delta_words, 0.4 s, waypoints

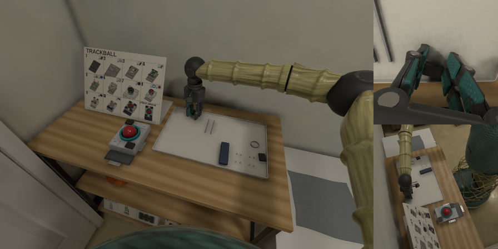R 35 546 635, 1 100 1, -82 0 57, 33. Base. Camera 1374, 0 70 71, 100 0 0

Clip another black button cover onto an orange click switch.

R left 12 up 65 near 8 close 8 B500500500
